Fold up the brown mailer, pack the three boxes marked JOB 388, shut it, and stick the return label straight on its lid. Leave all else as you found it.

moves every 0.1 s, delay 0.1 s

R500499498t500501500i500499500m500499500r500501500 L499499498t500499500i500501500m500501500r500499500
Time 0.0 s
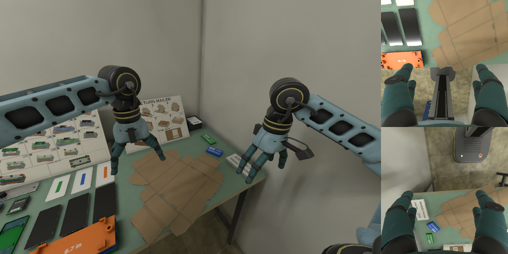C529 R556577324500600500409500459112t519434631i519566631m481566631r481434631e615556290 L465570326500600500591500541112t519566631i519434631m481434631r481566631e422529263 E476529

Rt500512500i500488500m500488500r500512500 Lt500488500i500512500m500512500r500488500
L500498498
Rt500511500i500489500m500489500r500511500 Lt500489500i500511500m500511500r500489500
Rt500510499i500490499m500490499r500510499 Lt500489500i500511500m500511500r500489500
Rt500511500i500490500m500490500r500510500 Lt500489500i500511500m500511500r500489500
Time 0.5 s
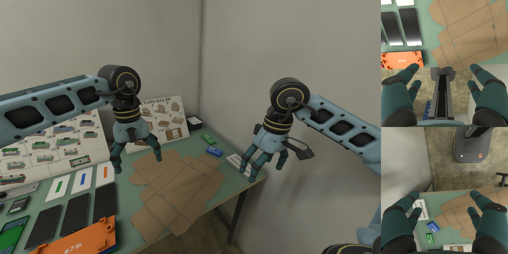C529 R556577324500600500409500459089t519448631i519553632m481553632r481447632e615556289 L465570326500600500591500541089t519552631i519447631m481447631r481553631e423529263 E476529

Rt500511500i500489500m500489500r500511500 Lt500489500i500511500m500511500r500489500
Rt500512500i500489500m500489500r500511500 Lt500489500i500511500m500511500r500489500
Rt500512500i500489500m500489500r500511500 Lt500489500i500511500m500511500r500489500
Rt500512500i500489500m500489500r500511500 Lt500489500i500511500m500511500r500489500
Rt500512500i500489500m500489500r500511500 Lt500488500i500511500m500511500r500489500
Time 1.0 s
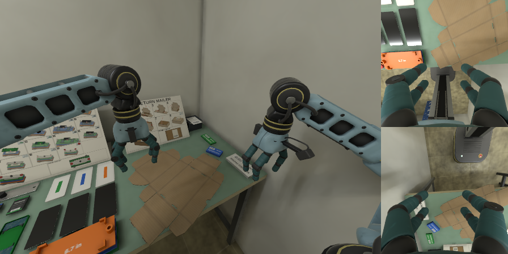C529 R556577324500600500409500459055t519466631i519537631m481537631r481463631e615556289 L465570326500600500591500541056t519535631i519463632m481463632r481537632e423529263 E476529

Rt500505500i500488500m500488500r500512500 Lt500495500i500512500m500512500r500488500
Rt500505500i500495500m500495500r500505500 L499499497t500494500i500505500m500505500r500495500
Ri500494500m500494500r500506500 Li500506499m500506499r500494499
Rt500505499i500495499m500495499r500505499 Lt500494499i500506499m500506499r500495499
Rt500509498i500487497m500487497r500513497 Lt500490497i500514496m500514496r500487496
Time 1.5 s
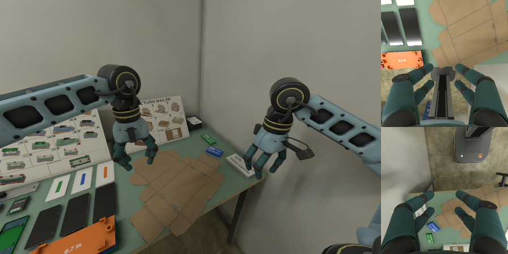C529 R556577324500600500409500459036t519475631i519527631m481527631r481473631e615556289 L465570326500600500591500541036t519526631i519473631m481473631r481527631e422529263 E476529

Rt500500499i500499500m500499500r500501500 Lt500500499i500501500m500501500r500499500
Rt500498500 Lt500503501
Rt500495501
R499498499 L499499498t500502501
R499496499i500501500m500501500r500499500e499498501 L499497498
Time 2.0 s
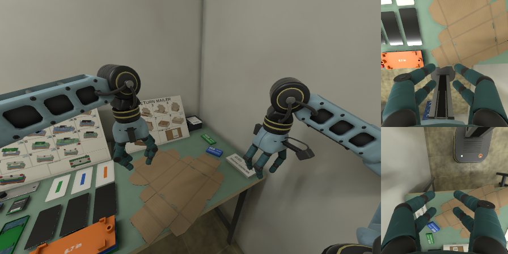C529 R556577324500600500409500459034t519475631i519525631m481525631r481475631e615556290 L465570326500600500591500541034t519526631i519475631m481475631r481525631e422529263 E476529

R499491499e500493501 L499492498e501493501
R500485498e500486500 L499486499e501486501
R500479498e500480500 L499479498e501480501
R500473498e499476502 L499473498e502475501
R499467498e499474503 L500467498e502471501
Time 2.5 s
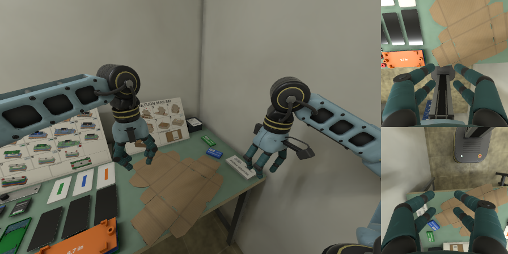C529 R556576324500600500409500459035t519474631i519525631m481525631r481475631e615557290 L465570325500600500591500541034t519525631i519475631m481475631r481525631e422530263 E476529

R499465498e499472502 L499465499e503470501
R499465499e499470501 L499465499e502469501
R499466499e500470500 L499466498e502469501
R499467499e500470500 L500468498e501469500
R499468498e500470500 L500469498e501469500
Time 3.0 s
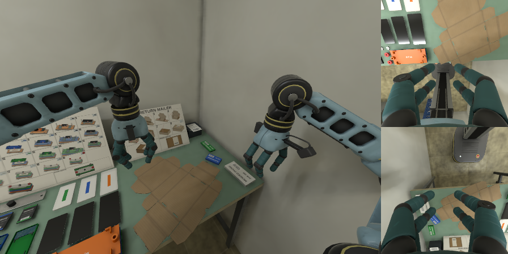C529 R556575324499600500409499459035t519474631i519525631m481525631r481475631e615556290 L465568325500600500591500541034t519525631i519475631m481475631r481525631e423529263 E476529

R499467498e500470500 L500468498e502469500
R499467498e500470500 L499468498e501469501
R500467499e500470500 L499468498e501470501
R500468499e500470500 L499469498e501470501
R499467499e500470500 L499468499e502469501
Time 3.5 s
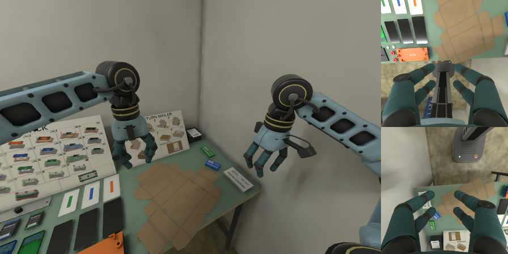C529 R556575324499600500409499459035t519474631i519525631m481525631r481475631e615558290 L465568325500600500591500541034t519525631i519475631m481475631r481525631e423530263 E476529

R499468498e500470501 L499469499e502469501
R499468498e500470501 L500468498e502469501
R499468498e500470500 L500469498e501470501
R499467498e500470500 L500468498e501469501
R499468498e500470501 L499469498e501470501
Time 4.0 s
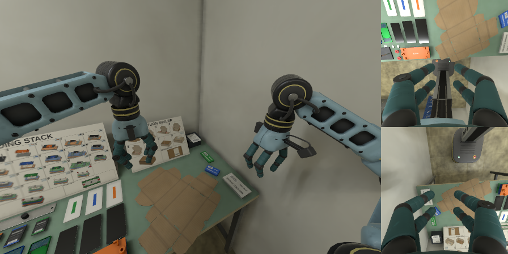C529 R556575324499600500409499459035t519474631i519525631m481525631r481475631e615557290 L465568326500600500591500541034t519525631i519475631m481475631r481525631e423530263 E476529

R499468498e500470501 L499468498e501469500
R499470499e500471501 L499470498e501470501
R499474499e500471500 L499474498e500472501
R499479499e501474498 L499480498e499477501
R500486498e501482498 L499486498e500484501
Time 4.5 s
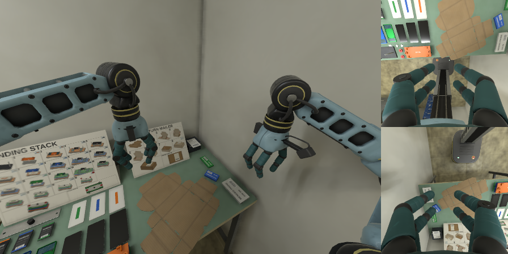C529 R556576324500600500409500459035t519474631i519525631m481525631r481475631e614557290 L465569326500600500591500541034t519525631i519475631m481475631r481525631e423530263 E476529

hold
R500496498
hold
hold
hold
E503505
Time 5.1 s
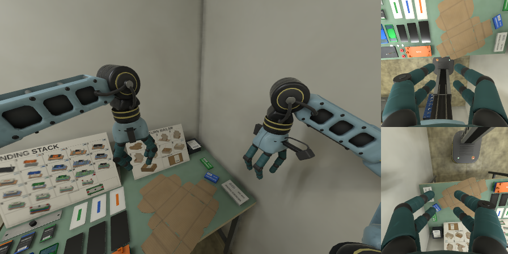C529 R556577324500600500409500459035t519474631i519525631m481525631r481475631e615556289 L465570325500600500591500541034t519525631i519475631m481475631r481525631e422529263 E476529

E515526
E533557
E550586
E558599
E553591
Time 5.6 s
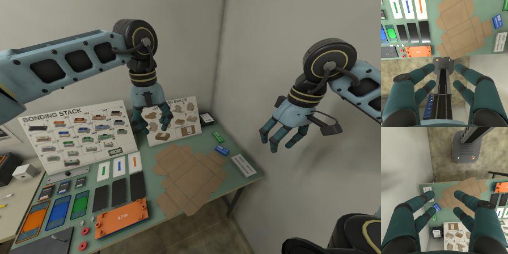C546 R572570316500600500403500475035t519474631i519525631m481525631r481475631e624550272 L482564333500600500597500525034t519525631i519475631m481475631r481525631e429523279 E486546

E537563
hold
hold
hold
hold
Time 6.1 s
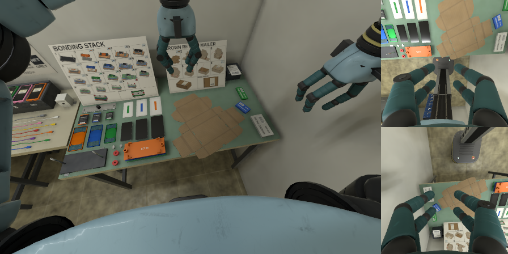C559 R583566310500600500401500488035t519474631i519525631m481525631r481475631e628546259 L496560338500600500599500512034t519525631i519475631m481475631r481525631e436519291 E493559

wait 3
R498499499500499500500
R497500499500497501500
R495502500499494502500
R493504501498489503500
R490507503498484505500
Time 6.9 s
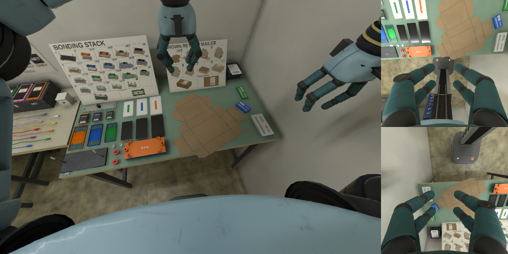C559 R582567310498600499402498482035t519474631i519525631m481525631r481475631e628546259 L496560338500600500599500512034t519525631i519475631m481475631r481525631e436519291 E493559

R487509504497479507500
R484511505497474509500
R481513505497470511500
R479515506497465514500
R476517507498462516500
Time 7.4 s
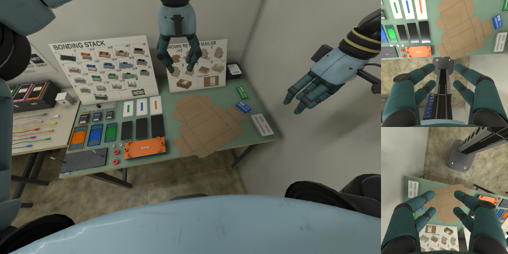C559 R576571312489599493412487454035t519474631i519525631m481525631r481475631e627548262 L496560338500600500599500512034t519525631i519475631m481475631r481525631e436519291 E493559

R473519507499459519500
R471521507501456522500
R469523507502454525500
R467524507505452528500
R465526506508451531500
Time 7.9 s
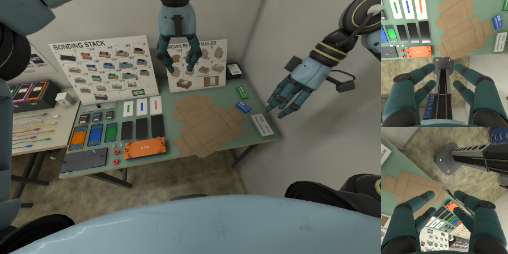C559 R565579315469593479459467415035t519474631i519525631m481525631r481475631e626552268 L496560338500600500599500512034t519525631i519475631m481475631r481525631e436519291 E493559

R463527506511452535500
R462529505514453538500
R461530505517455540500
R461531504521457543500
R459532504525461545500
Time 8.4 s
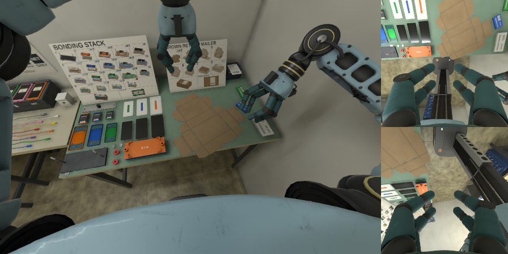C559 R549592318443574463541486410035t519474631i519525631m481525631r481475631e621563275 L496560338500600500599500512034t519525631i519475631m481475631r481525631e436519291 E493559

R450532507529468550500e485534509
R427523517530485558500e479543509
R405503535521511562500e471552508
R398481556503537561500e465558504
R412467574481554555500e461558498
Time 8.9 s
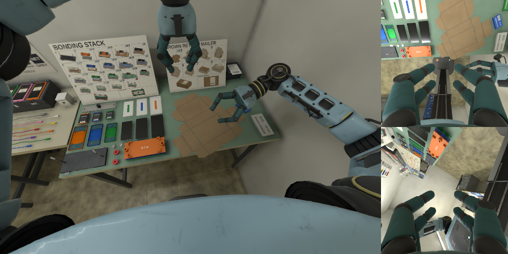C559 R523598325412534468546546424035t519474631i519525631m481525631r481475631e615576278 L496559338500600500599500512034t519525631i519475631m481475631r481525631e436519291 E493559

R438471587463561548500e459557492
R466489592450562543500e457555485
R490516591441561538500e454552480
R509544586437559532500e450548478
R525566581438557525500e445543480
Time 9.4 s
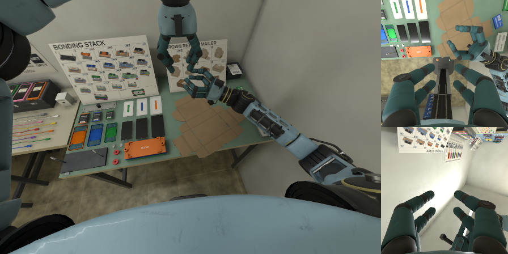C559 R503590361413479544455499410035t519474631i519525631m481525631r481474631e599598276 L496560338500600500599500512034t519525631i519475631m481475631r481525631e437519291 E493559

R537581576442555514500e438536488
R539591564444548502500e431527497
R528596543445535491500e428518505
R511592516450517480500e433509510
R498575496459500470500e444502512
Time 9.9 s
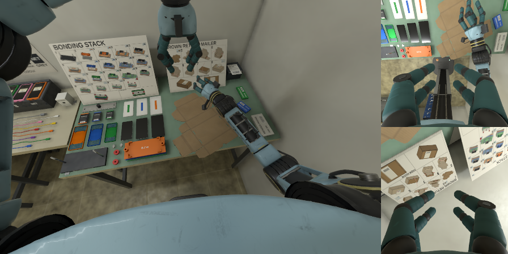C559 R517624389461526589417448479035t519474631i519525631m481525631r481474631e577611272 L496560338500600500599500512034t519525631i519475631m481475631r481525631e437519291 E493559

R494554485470486463500e457497514
R496535482479477461500e469494515
R501522483486472462500e478492515
R504515484489471464500e484491515
R505511485491471468500e487492514
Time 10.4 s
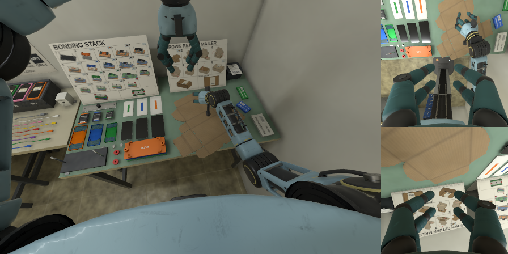C559 R517644384471571565405486473035t519474631i519525631m481525631r481474631e561611276 L496560338500600500599500512034t519525631i519475631m481475631r481525631e437519291 E493559

R504508485491473472500e489492513
R504505486492475477500e490493511
R503503487493478481500e492493510
R503502488494481485500e493494508
R502501490495485489500e495495507
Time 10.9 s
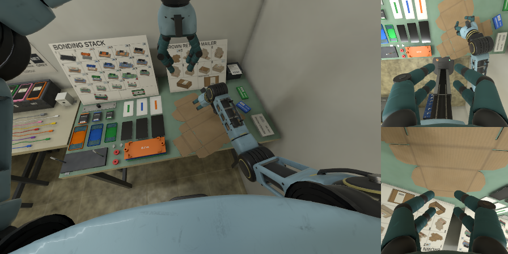C559 R519648378479586547420513441035t519474631i519525631m481525631r481474631e556608280 L496560338500600500599500512034t519525631i519475631m481475631r481525631e437519291 E493559

R502500493496489492500e495496506
R501500495498493495500
R500500497499496497500
R500499498
hold
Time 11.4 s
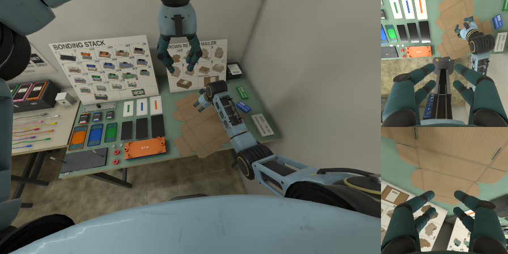C559 R519648376481589541430517431035t519474631i519525631m481525631r481474631e555607281 L496560338500600500599500512034t519525631i519475631m481475631r481525631e437519291 E493559

hold
hold
hold
R500499498
R500499497
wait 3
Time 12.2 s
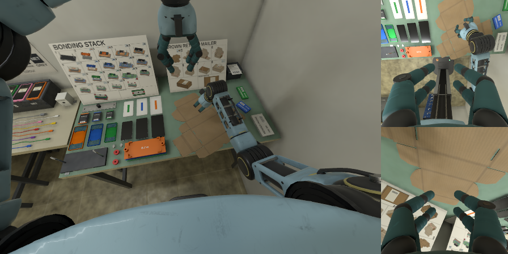C559 R519648376481589541430517431035t519474631i519525631m481525631r481474631e555607281 L496560338500600500599500512034t519525631i519475631m481475631r481525631e437519291 E493559

hold
L501500498500500499500
L506503498500501497500
L514507496499503492500
L525511494499505486500
L536514492498506480500e494524510
L547514489497507472500e492532512
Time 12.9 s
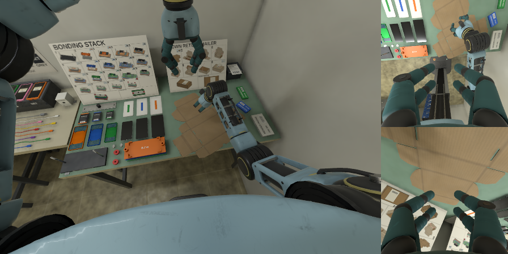C559 R519648376481589541430517431035t519474631i519525631m481525631r481474631e555607281 L501562337509600499599491509034t519525631i519475631m481475631r481525631e436522292 E493559

L556510485496507465500e489541513
L563502482495506457500e487548512
L565488481494504450500e485556510
L561471484494500443500e483564507
Re499500502 L550452491493495437500e481570502
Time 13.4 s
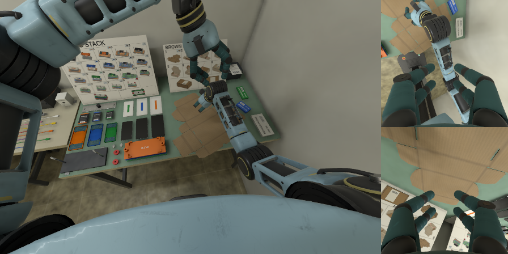C559 R519648376481589541430517431035t519474631i519525631m481525631r481474631e555607281 L523564332550586492586450503035t519525631i519475631m481475631r481525631e432535296 E493559

L532435501491489433500e481576496
L510426514489482430500e481581488
R499499499 L492433526484475430500
L487458532477471434500
L491491532468470441500e509585469
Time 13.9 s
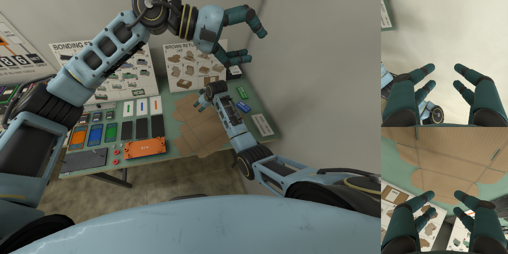C559 R519648376481589541430517431035t519474631i519525631m481525631r481474631e555607281 L537538334600506501506403522035t519525631i519475631m481475631r481526631e425570292 E493559

L496522530461469447500e519580464
L495547527455467453500
L488566523451464458500
L474576518450461463500e532566444
L453577515451455468500e535560437
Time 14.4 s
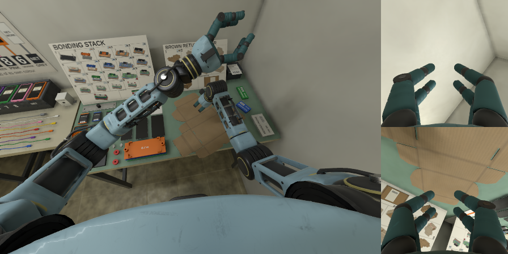C559 R519648376481589541430517431035t519474631i519525631m481525631r481474631e555607281 L534545347578459548438440550035t519525631i519475631m481475631r481526631e430593281 E493559

L427576512452448474500e536552433
L403579506451444482500e536542431
L389588493448443489500e535533430
L386598473445447495500e535525430
L393603451442452498500e534517433
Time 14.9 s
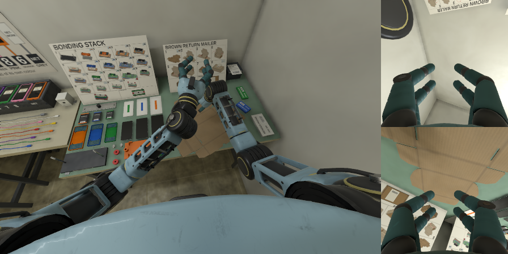C559 R519648376481589541430517431035t519474631i519525631m481525631r481474631e555607281 L504576353514492599401493513035t519525631i519475631m481475631r481526631e442613256 E493559

L405603431440459498500e532510437
L419600418440464496500e530504443
L430599412442466492500e525500452
L441596418449464487500e518498465
L451587434460463485500e510498479
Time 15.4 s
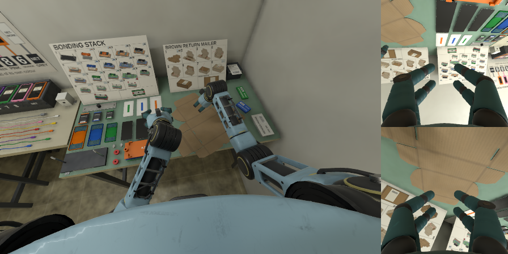C559 R519648376481589541430517431035t519474631i519525631m481525631r481474631e555607282 L464621326463568563409486462035t519525631i519475631m481475631r481526631e454618228 E493559

L462572453472465487500e504499491
L472554470483471490500e501500499
L481536481490479493500e499500502
L489521489495487496500
L495510493497493498500
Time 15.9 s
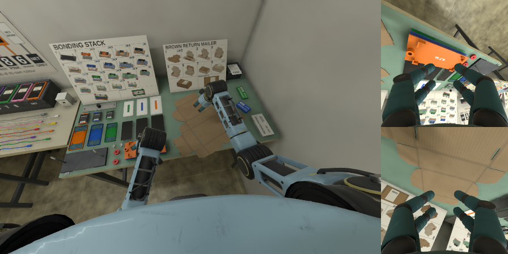C559 R519648376481589541430517431035t519474631i519525631m481525631r481474631e555607282 L451646309459589522427483433035t519525631i519475631m481475631r481526631e454618225 E493559

hold
hold
hold
hold
hold
L500499500
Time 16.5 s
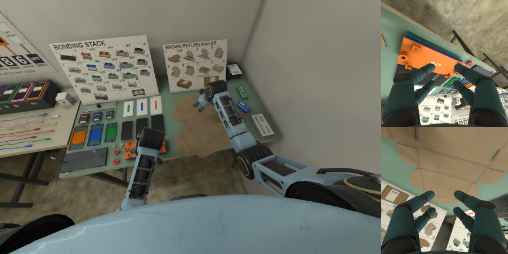C559 R519648376481589541430517431035t519474631i519525631m481525631r481474631e555607282 L450648308459589518430482431035t519525631i519475631m481475631r481526631e455618225 E493559

hold
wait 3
B506496494
B517488482
B529479467
B538472457
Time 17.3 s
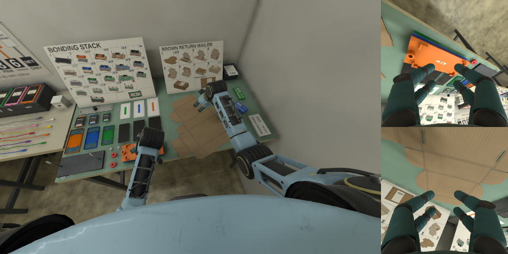C558 R520647378482589542430518431035t519474631i519525631m481525631r481474631e557607285 L451648310460589519430483431035t519525631i519475631m481475631r481526631e457618229 E493559

B543468453
B542469455
B535475461
B523483473
B510493488
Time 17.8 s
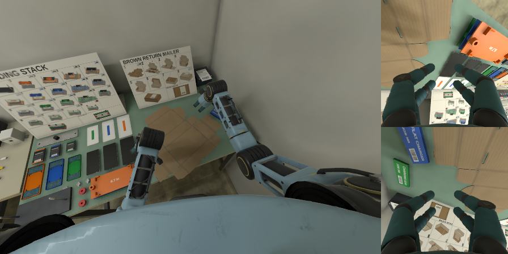C559 R519649375481589540430516430035t519474631i519525631m481525631r481474631e552607278 L449648307459589518430481431035t519525631i519475631m481475631r481526631e452617220 E493559

hold
hold
hold
hold
hold
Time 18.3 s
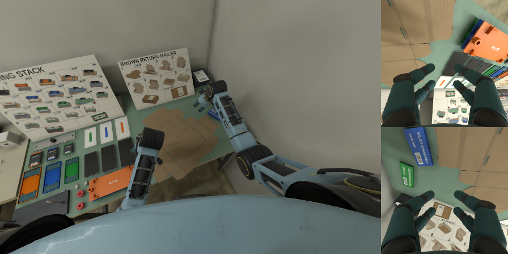C559 R520648377482589541430518431035t519474631i519525631m481525631r481474631e556607283 L450648309459589519430483431035t519525631i519475631m481475631r481526631e456618227 E493559

hold
hold
hold
hold
hold
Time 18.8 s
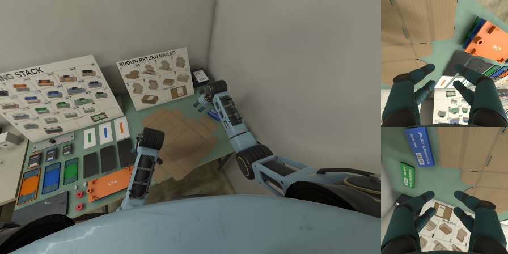C559 R519648376481589541430517431035t519474631i519525631m481525631r481474631e555607282 L450648308459589519430482431035t519525631i519475631m481475631r481526631e455618226 E493559

hold
hold
hold
R496518502 L494518500
R492537506 L489537502
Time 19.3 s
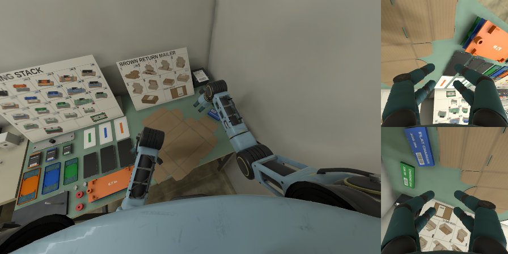C559 R519648376481589541430517431035t519474631i519525631m481525631r481474631e555607282 L450648308459589519430482431035t519525631i519475631m481475631r481526631e454618226 E493559

R488552509 L484553503
R488555510 L484556504501500500500
R490550508 L486551502
R492542505 L490543501
R496533502 L494533499
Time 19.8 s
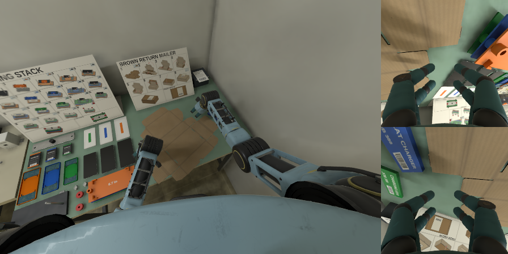C559 R515668380481589541430517430035t519474631i519525631m481525631r481474631e552604286 L445668310459589519430482430035t519525631i519475631m481475631r481526631e451618224 E493559

R499525500 L498526499
R500515499 L500516499
hold
R500502499 L500503499
hold
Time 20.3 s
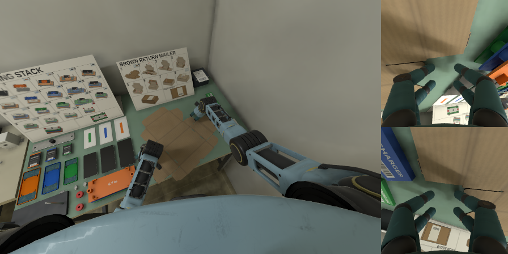C559 R514676381481589541430517431035t519474631i519525631m481525631r481474631e549599290 L443676310459589519430483430034t519525631i519475631m481475631r481526631e450618225 E493559

hold
hold
R503500493 L504500498
R506499487500501500500i500501500 L507499497500502500500
R511499480500503500500 L510499495500504500500
R516499475500505500500 L509499494500506500500i500498501
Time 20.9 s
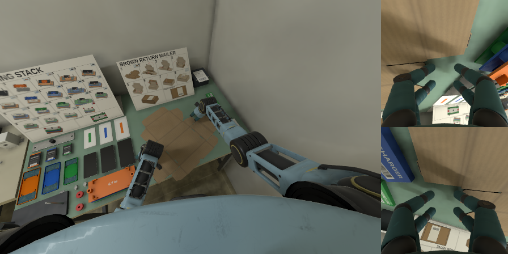C559 R515676379481589541430517431034t519474631i519524631m481525631r481474631e550601288 L444676310459589519430483431034t519525631i519476631m481475631r481526631e450618224 E493559

R520499472501507500500 L507499493500507500500
R523499471501508500500 L506499493500508500500
R524499469500509500500i500501501e512521462 L506500492500509500500
R526499467500510500500 L506500493500509500500i500499500
R526499465500510500500 L506500493500510500500
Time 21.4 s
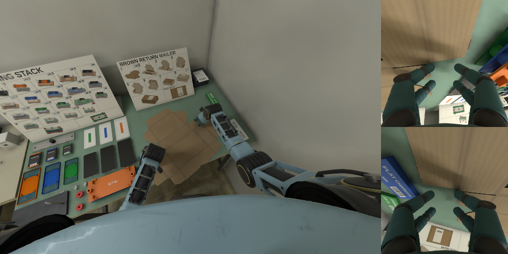C559 R522676370485589543424517437035t519474631i519525631m481525631r481474631e556611275 L447676308461589523424483438035t519525631i519474631m481475631r481526631e449618221 E493559

R527499465500510500500 L506500493500510500500
R526500465500510499500 L507500493500510500500
R524500467500510499500i500500499 L507500493500509500500
R523500467500510500500 L507500493500509500500
R521500469500509500500 L507500494500509500500
